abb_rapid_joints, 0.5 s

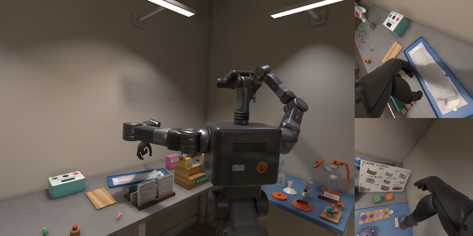R joints 123 44 -70 75 -97 106 -150, 482 -293 562, 0 0 -100, 100 0 0, 96, tips 15 -12 123, 21 106 124, 4 106 125, -13 107 122, -28 104 102. L joints 92 58 -94 84 75 -102 132, 484 426 166, 8 -26 -96, 29 -92 27, 45, tips 15 -17 125, 24 -77 126, 6 -77 126, -10 -40 66, -21 -39 59. Torso joints 371. Base. Camera -797 386 597, 98 -13 -13, -13 -99 3
T_ROB_R: MoveAbsJ [123.3,43.8,-69.6,75.1,-97.3,106.3,-150.1], vmax, fine, tool0;
T_ROB_R: g_MoveTo 96.0;
T_ROB_R: Set_thumb [15.0,-12.0,123.1];
T_ROB_R: Set_index [21.1,105.6,124.2];
T_ROB_R: Set_middle [4.0,106.3,125.3];
T_ROB_R: Set_ring [-12.5,106.7,121.6];
T_ROB_R: Set_little [-28.1,104.4,102.2];
T_ROB_L: MoveAbsJ [91.8,57.9,-94.1,84.0,75.4,-101.8,132.4], vmax, fine, tool0;
T_ROB_L: g_MoveTo 44.9;
T_ROB_L: Set_thumb [14.7,-16.9,124.8];
T_ROB_L: Set_index [24.1,-76.8,125.6];
T_ROB_L: Set_middle [6.4,-76.8,125.5];
T_ROB_L: Set_ring [-9.8,-40.3,65.9];
T_ROB_L: Set_little [-21.1,-39.3,59.2];
Set_torso [371.0];
Set_base [0.0,0.0,0.0];

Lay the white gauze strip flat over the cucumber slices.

T_ROB_R: Set_thumb [14.9,-12.0,123.1];
T_ROB_L: MoveAbsJ [92.1,57.9,-94.2,84.2,75.1,-102.3,132.4], vmax, fine, tool0;
T_ROB_L: g_MoveTo 44.8;
T_ROB_L: Set_thumb [14.5,-17.0,124.8];
T_ROB_L: Set_index [24.2,-77.1,126.0];
T_ROB_L: Set_middle [7.2,-76.9,125.1];
T_ROB_L: Set_ring [-9.9,-40.3,65.6];
T_ROB_L: Set_little [-20.8,-39.4,59.3];
